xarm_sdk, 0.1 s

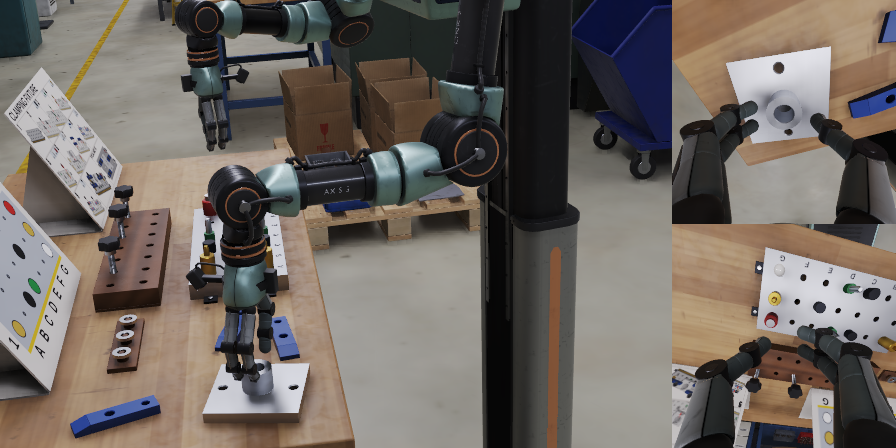R 371 -371 163, 0 0 -100, -8 100 0, 28, tips 0 -23 145, 12 22 146, -12 22 146. L 441 277 36, 0 1 -100, -54 -84 0, 58, tips 0 38 145, 12 -37 147, -12 -37 147. Base. Camera 634 1446 692, -25 -90 -37, -96 29 -6
right.set_servo_cartesian([370.6, -370.6, 162.9, 179.8, -0.2, -175.6])
right.set_gripper_position(191)
right.move_thumb(0.0, -23.1, 145.1)
right.move_index(11.5, 22.3, 146.5)
right.move_middle(-11.5, 22.5, 146.4)
left.set_servo_cartesian([441.1, 276.8, 36.1, -179.8, 0.2, -33.0])
left.set_gripper_position(391)
left.move_thumb(0.0, 38.4, 145.4)
left.move_index(11.5, -36.7, 146.7)
left.move_middle(-11.5, -36.7, 146.7)
base.move(0.0, 0.0, 0.0)

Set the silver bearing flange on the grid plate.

right.set_servo_cartesian([370.8, -370.5, 162.9, 179.8, -0.2, -175.6])
right.move_thumb(0.0, -23.2, 145.1)
right.move_index(11.5, 22.4, 146.4)
right.move_middle(-11.5, 22.6, 146.3)
left.set_servo_cartesian([441.2, 275.9, 17.4, -179.7, 0.1, -33.0])
left.set_gripper_position(389)
left.move_thumb(0.0, 38.1, 145.3)
left.move_index(11.5, -36.9, 146.9)
left.move_middle(-11.5, -36.9, 146.9)
